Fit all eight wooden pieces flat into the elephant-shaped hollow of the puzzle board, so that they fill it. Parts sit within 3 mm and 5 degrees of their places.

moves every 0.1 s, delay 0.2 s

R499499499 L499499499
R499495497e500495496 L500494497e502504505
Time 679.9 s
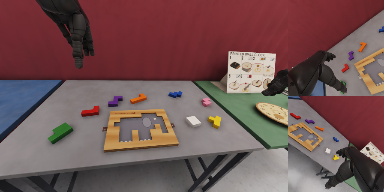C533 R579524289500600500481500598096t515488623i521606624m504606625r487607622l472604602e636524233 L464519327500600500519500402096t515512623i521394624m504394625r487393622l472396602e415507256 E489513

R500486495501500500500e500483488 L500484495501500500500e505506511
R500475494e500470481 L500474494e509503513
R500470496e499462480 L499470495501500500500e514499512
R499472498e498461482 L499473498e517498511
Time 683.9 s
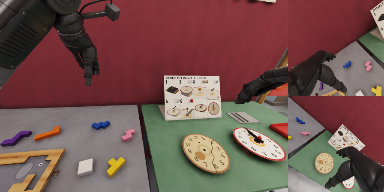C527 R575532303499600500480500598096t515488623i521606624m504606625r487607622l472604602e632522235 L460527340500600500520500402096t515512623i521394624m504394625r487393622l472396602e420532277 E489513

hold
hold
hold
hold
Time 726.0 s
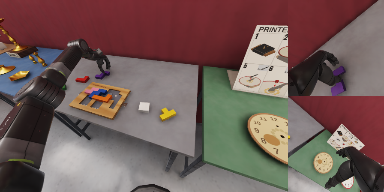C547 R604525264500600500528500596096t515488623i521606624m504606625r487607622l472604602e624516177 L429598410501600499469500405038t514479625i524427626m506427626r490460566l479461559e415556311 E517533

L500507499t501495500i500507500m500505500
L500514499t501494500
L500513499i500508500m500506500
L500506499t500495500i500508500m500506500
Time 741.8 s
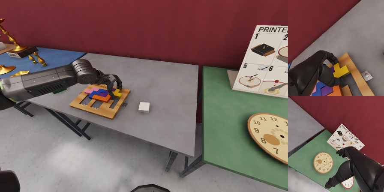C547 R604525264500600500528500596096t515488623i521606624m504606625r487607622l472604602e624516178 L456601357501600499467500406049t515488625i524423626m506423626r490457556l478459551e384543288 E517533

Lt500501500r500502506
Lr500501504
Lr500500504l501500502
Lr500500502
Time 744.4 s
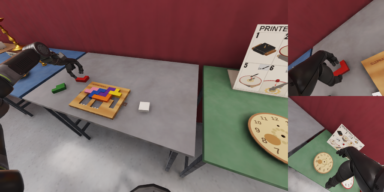C547 R604525264500600500528500596096t515488623i521606624m504606625r487607622l472604602e624516177 L387594393501600500478500402038t515480624i524426625m506427625r490460566l478461559e390546294 E517533

L500504500
L501502499
hold
hold
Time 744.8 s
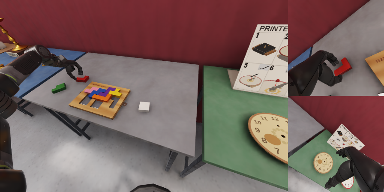C547 R603525264500600500528500596096t515488623i521606624m504606625r487607622l472604602e624516177 L386597394500600499478499402038t515480624i524426625m506427625r490460566l478461559e391547295 E517533

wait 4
L501498499
hold
hold
hold
L500507499t500495500i500505500m500505500
L501514499e501503501
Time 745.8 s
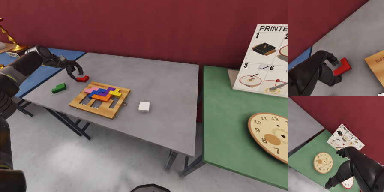C547 R603525264500600500528500596096t515488623i521606624m504606625r487607622l472604602e624516177 L386598394500600499478499402038t515480624i524426625m506427625r490460566l478461559e391547295 E517533

L501513499t500496500i500505500m500505500
L501505500t500496500i500505500m500505500
L500501499i500505500m500505500
Lt500496500i500505500m500505500
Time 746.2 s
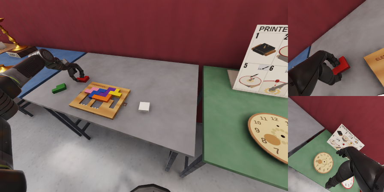C547 R604525264500600500528500596096t515488623i521606624m504606625r487607622l472604602e624516177 L387602394500600499479499402028t515475624i524432625m506432625r490460566l478461559e391548295 E517533

Lt500496500i500505500m500505500
Lt500498499i500502499m500501499
Lt500491498i499504499m500503498r500500498l501500499
Lt501484496i499506498m500506497r500500497l501500497
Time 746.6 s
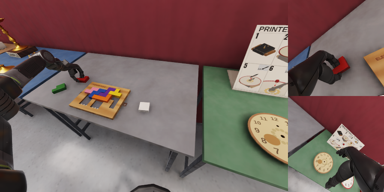C547 R604525264500600500528500596096t515488623i521606624m504606625r487607622l472604602e624516178 L387603394500600500478500402021t515473625i524437626m506437626r490460566l478461559e391548295 E517533

Lt501483495i499508497m499507497r500500497
Lt502483495i499509497m499509497r500500497l501500497
Lr500500497
Lr500500497l500500498
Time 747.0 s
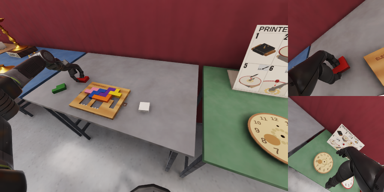C547 R604525264500600500528500596096t515488623i521606624m504606625r487607622l472604602e624516177 L387603394500600499478499402019t515471624i524437625m506437625r490460563l479461556e391548295 E517533

Lr500500497l500500498
L501492499501499500500
L501481499501498500500r500499497l500499498
L506472495500494500500
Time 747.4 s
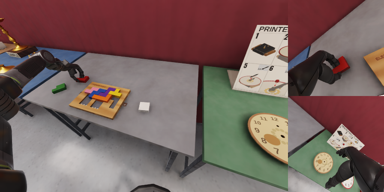C547 R604525264500600500528500596096t515488623i521606624m504606625r487607622l472604602e624516177 L387602394500600500479500402019t515471624i524437625m506437625r490460559l479460553e391548295 E517533

L515470487499488500500
L524474480500483500500r500499499l500499499
L529480475500481500500
L532486473500480500500
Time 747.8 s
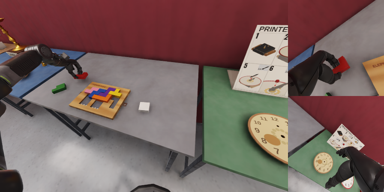C547 R604525264500600500528500596096t515488623i521606624m504606625r487607622l472604602e624516177 L392592390500600500493500400019t515471624i524437625m506437625r490459557l478459552e385543288 E517533

L535492472500480499500r499499499e489494486
L536496471500480499500
L536498470500480499500
L537498470500479500500
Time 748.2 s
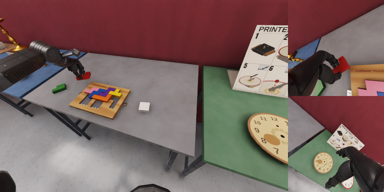C547 R604525264500600500528500596096t515488623i521606624m504606625r487607622l472604602e624516178 L405589380500600500520500402019t515471624i524437625m506437625r490458556l478459551e380541282 E517533

L536499470499479500500
L537499470499480500500
L536499470499480500500e511491514
L536499471499480500500e515488517
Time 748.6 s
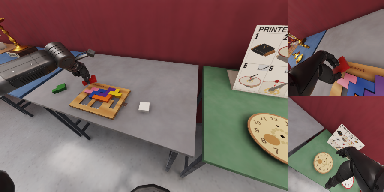C547 R604525264500600500528500596096t515488623i521606624m504606625r487607622l472604602e624516178 L419588368500600501547501412019t515471624i524437625m506437625r490458556l478459551e381540283 E517533

L537499470499480500500e519487520
L537500470499480499500e522488522
L536500470499480499500e525488524
L536501470499480500500e528489525
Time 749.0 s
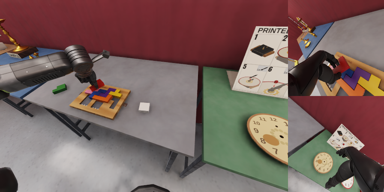C547 R604526264500600500528500596096t515488623i521606624m504606625r487607622l472604602e624516178 L434589357500600502569501428019t515471624i524437625m506437625r490458556l478459551e388536290 E517533

L536502470499480500500e531489525
L536503471498480500500e533487524
Re499499500 L534504472498481499500e536482521
L527507477498484500500e532480515
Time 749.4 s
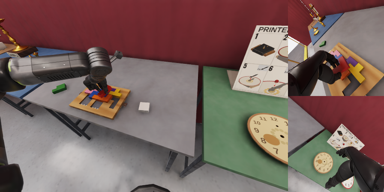C547 R604526264500600500528500596096t515488623i521606624m504606625r487607622l472604602e624516178 L448589345500600502587501450019t515471624i524437625m506437625r490458556l478459551e399531299 E517533

L518510484499488500500e526486511
L509509492499493500500
L503508496499497499500
L500506498
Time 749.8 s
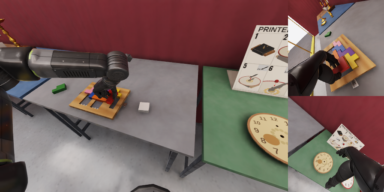C547 R604526264500600500528500596096t515488623i521606624m504606625r487607622l472604602e623516178 L456593339499600502594501466019t515471624i524437625m506437625r490458556l478459551e409526304 E517533

L500504499
hold
hold
hold
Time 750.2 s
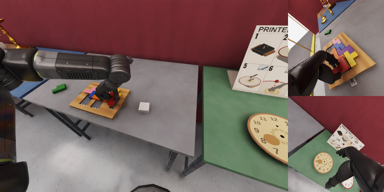C547 R604525264500600500528500596096t515488623i521606624m504606625r487607622l472604602e624516178 L456595338500600501594500466019t515471624i524437625m506437625r490458556l478459551e409527304 E517533

hold
hold
L498500500
hold
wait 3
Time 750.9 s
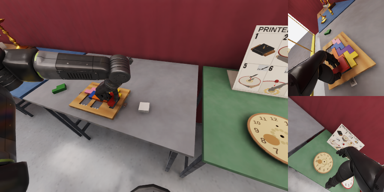C547 R604526264500600500528500596096t515488623i521606624m504606625r487607622l472604602e624516178 L456595338500600501594500466019t515471624i524437625m506437625r490458556l478459551e409527304 E517533

L500500500498501501500
L500501500497501501500
L500503500
L499505499499500500500
L499505500
L498505501
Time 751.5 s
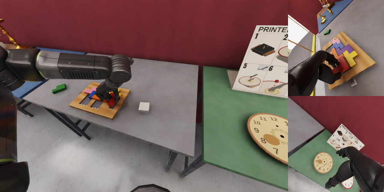C547 R604526264500600500528500596096t515488623i521606624m504606625r487607622l472604602e624516178 L456596339499600498594500465019t515471624i524437625m506437625r490458556l478459551e410527305 E517533

L498504501
L499505500
L499505499
L499505499
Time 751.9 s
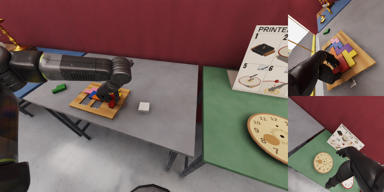C547 R604525264500600500528500596096t515488623i521606624m504606625r487607622l472604602e624516177 L456598339499600497594500465019t515471624i524437625m506437625r490458556l478459551e410529305 E517533

L499504499
hold
L500500499
hold
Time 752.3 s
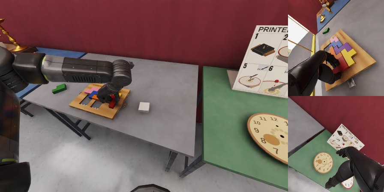C547 R604525264500600500528500596096t515488623i521606624m504606625r487607622l472604602e624516177 L456601339499600498594500465019t515471624i524437625m506437625r490458556l478459551e410530306 E517533

hold
hold
Lt500491498i499505499m500504499
Lt501500500i500501500m500501500
Lt500501500i500499500m500499500
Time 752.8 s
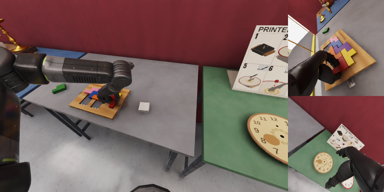C547 R604525264500600500528500596096t515488623i521606624m504606625r487607622l472604602e624516177 L456601339499600498594500465019t515471624i524437625m506437625r490458556l478459551e410530306 E517533

Lt500501500i500498500m500498500
Lt500501500i500498500m500498500
Lt500502500i500497500m500497500
Lt500504500i500497500m500497500
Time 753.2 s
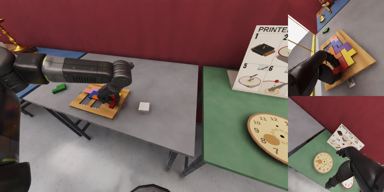C547 R604526264500600500528500596096t515488623i521606624m504606625r487607622l472604602e624516178 L456601339499600498594500465024t515474624i524435626m506435626r490458556l478459551e410530306 E517533

Lt500502500i500497500m500496500r500501502l500501502
Li500498500r500501506l500501503
Ll501503504
Li500499500l501501505
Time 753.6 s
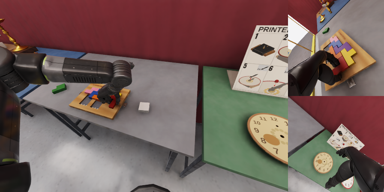C547 R604526264500600500528500596096t515488623i521606624m504606625r487607622l472604602e624516178 L456601339499600498594500465030t515476624i524431626m506430626r490459559l478459553e410529306 E517533

Lr500500502
Lr500500502l500499503
Lr500500502l500500502
Lr500500502
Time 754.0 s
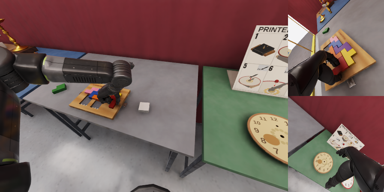C547 R604526264500600500528500596096t515488623i521606624m504606625r487607622l472604602e624516178 L456601339499600498594500465031t515476624i524430626m506430626r490459564l478461559e410529306 E517533

L499497500t500502500i500498500m500498500
L497488500500501500500t500508500i500492500m500492500r500500501
L492478502500503500500t500513500i500487500m500487500
L475476509500506500500t500514500i500487500m500487500e475493483
L456481516500509500500e464497475
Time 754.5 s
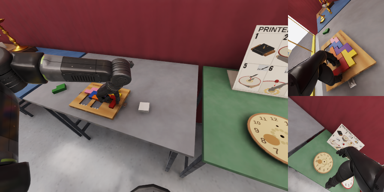C547 R604526264500600500528500596096t515488623i521606624m504606625r487607622l472604602e624516177 L455597339499600498593500464046t515483624i524422626m506422626r490459565l478461559e408528304 E517533

L443490521500511500500
L440496523501512500500
L439499523501512500500
L440499523501511500500e465519468
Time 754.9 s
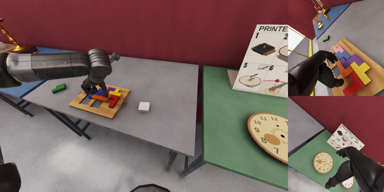C547 R603525264500600500528500596096t515488623i521606624m504606625r487607622l472604602e624516177 L435591347499600498587500451063t515493624i524414626m506414626r490459565l478461559e392530293 E517533

L441499523501511500500e470521470
L441499523501511500500
L440499523501512500500
L440499523502512500500
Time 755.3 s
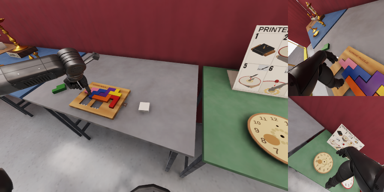C547 R604525264500600500528500596096t515488623i521606624m504606625r487607622l472604602e624516178 L411592356499600498578499438063t515493624i524414626m506414626r490459565l478461559e380538281 E517533

L440499523502511500500
L440499523501511500500
L441499523501512500500
L441500523501512500500
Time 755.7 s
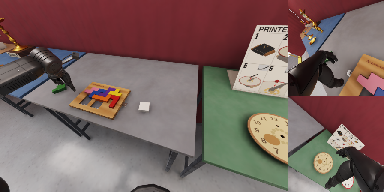C547 R604525264500600500528500596096t515488623i521606624m504606625r487607622l472604602e624516178 L387592366500600498567499426064t515493624i524414626m506414626r490459565l478461559e375544274 E517533

L445502522502511500500
L451504520502509500500e505496509
L466507514502507500500e505496510
L482509509501505500500
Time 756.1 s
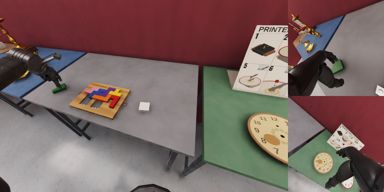C547 R604525264500600500528500596096t515488623i521606624m504606625r487607622l472604602e624516178 L365594374500600499555499417064t515493624i524414626m506414626r490459565l478461559e376545275 E517533

L494510504
L499506501
L501503500
L501502499
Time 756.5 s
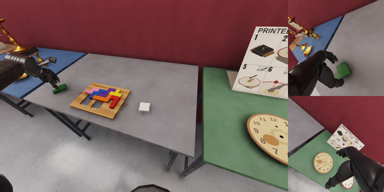C547 R604526264500600500528500596096t515488623i521606624m504606625r487607622l472604602e624516178 L360598377500600499551499414064t515493624i524414626m506414626r490459565l478461559e377545277 E517533

hold
hold
hold
hold
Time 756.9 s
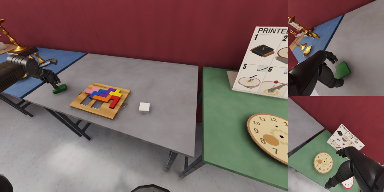C547 R604526264500600500528500596096t515488623i521606624m504606625r487607622l472604602e624516178 L360599377500600500551500414064t515493624i524414626m506414626r490459565l478461559e377545277 E517533

hold
L501498499
L502497499
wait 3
L501507499t500497500i500502500m500503500
L501514499t500494500i500504500m500505500
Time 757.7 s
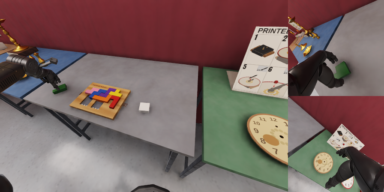C547 R604526264500600500528500596096t515488623i521606624m504606625r487607622l472604602e624516178 L360599377500600500551500414064t515493624i524414626m506414626r490459565l478461559e377545277 E517533

L501513499i500505500m500505500
L501506500t500495500i500505500m500505500
Lt500496500i500505500m500506500
Lt500496500i500505500m500506500
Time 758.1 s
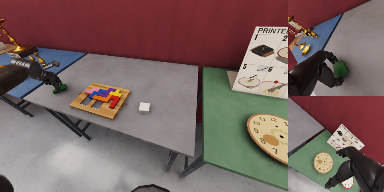C547 R604526264500600500528500596096t515488623i521606624m504606625r487607622l472604602e624516178 L360603377500600500552500414054t515487624i524419626m506419626r490459565l478461559e377546277 E517533

Lt500496500i500505500m500506500
Lt500501500i500506500m500500499
Lt500496500i499502500m500503499
Lt500488498i499503499m500505498r500500498l501500498
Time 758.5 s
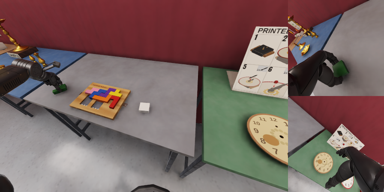C547 R604526264500600500528500596096t515488623i521606624m504606625r487607622l472604602e624516178 L361603377500600500551500414046t515486625i524424626m506424626r490459565l478461559e377546277 E517533

Lt501481497i499506499m500508498r500500497
Lt501481497i499508499m500509498l501499497
Li499510498m500511497r500500497
Lr500500497l501500498
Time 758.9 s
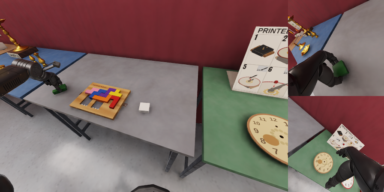C547 R604526264500600500528500596096t515488623i521606624m504606625r487607622l472604602e624516178 L361603377500600500551500414044t515484624i524424626m506425625r490459563l479460557e377546277 E517533

Lt501482497l500500498
L500492499500501500500i499508499m499510498r500499497l500500498
L501481499500503500500
L504472497501510500500r500499497l500499498
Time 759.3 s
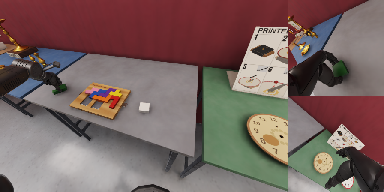C547 R604526264500600500528500596096t515488623i521606624m504606625r487607622l472604602e624516178 L361603377500600500551500414044t515484624i523425625m506425625r490459560l479460554e377546277 E517533

L509470494500521500500
L516474490500530500500
L523480487500534500500r500499499l500499498
L527487484500535500500
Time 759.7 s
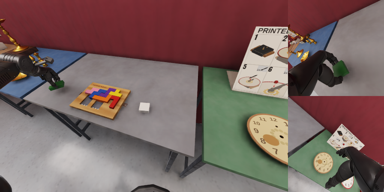C547 R604526264500600500528500596096t515488623i521606624m504606625r487607622l472604602e624516178 L364593375500600500528500404044t515484624i523425626m506425626r490458557l478459552e375546274 E517533

L529492483500535500500
L529496483500534500500
L530497483500534500500
L530498483500535499500
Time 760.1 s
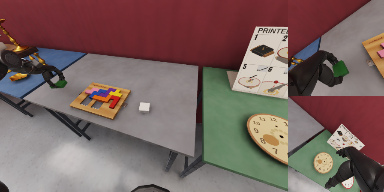C547 R604526264500600500528500596096t515488623i521606624m504606625r487607622l472604602e624516178 L375589369499600500480500402044t515484624i523425626m506425626r490457556l478458551e373548269 E517533

L531499482500535499500
L530499483500534500500
L530499483499535500500
L530499483499535500500
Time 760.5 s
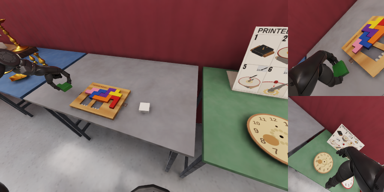C547 R604526264500600500528500596096t515488623i521606624m504606625r487607622l472604602e624516178 L387589363500600501438500422044t515484624i523425626m506425626r490457556l478458551e373548269 E517533

L530499483499534499500
L530500482499534500500
L530499482499535500500e507493515
L530500483500535500500e508493515
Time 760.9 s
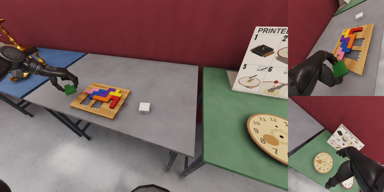C547 R604526264500600500528500596096t515488623i521606624m504606625r487607622l472604602e624516178 L398589356500600500409500460044t515484624i523425626m506425626r490457556l478458551e375547273 E517533

L530500483500534500500e509493516
L528503483499533500500t500481497i500509499r500499499e510495516
L526505485499532500500e511494516
L521507488499526500500
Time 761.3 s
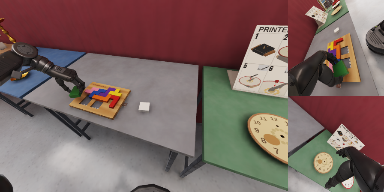C547 R604525264500600500528500596096t515488623i521606624m504606625r487607622l472604602e624516177 L410589349499600500400499506044t515484624i523425626m506425626r490457556l478458551e378544278 E517533

L513507492500518500500
L506507496500511500500
L501507498
L500505499
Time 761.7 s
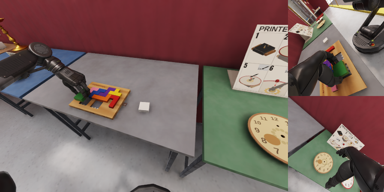C547 R604525264500600500528500596096t515488623i521606624m504606625r487607622l472604602e624516177 L416592345499600500406499534044t515484624i524425626m506425626r490457556l478458550e381543283 E517533

L500503499
L500501499
hold
hold
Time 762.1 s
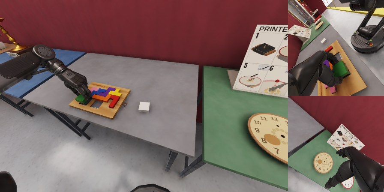C547 R604525264500600500528500596096t515488623i521606624m504606625r487607622l472604602e624516177 L416594345499600500406500535044t515484624i524425626m506425626r490457556l478458550e381543283 E517533

hold
L500499499
L500500499501499499500
L500501499502498499500
L500503499
L501504500
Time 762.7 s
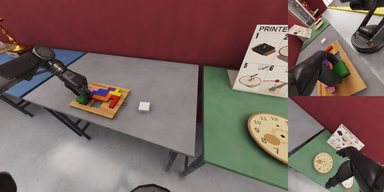C547 R604525264500600500528500596096t515488623i521606624m504606625r487607622l472604602e624516177 L416595345500600501406500534044t515484624i524425626m506425626r490457556l478458550e380544282 E517533

L501505500
L501505500
L501505499
L501505499
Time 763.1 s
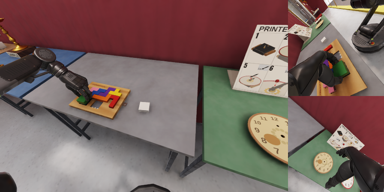C547 R604525264500600500528500596096t515488623i521606624m504606625r487607622l472604602e624516177 L416597346500600501406500533044t515484624i524425626m506425626r490457556l478458550e380544282 E517533

L500504499
L500504499
L500503499
hold
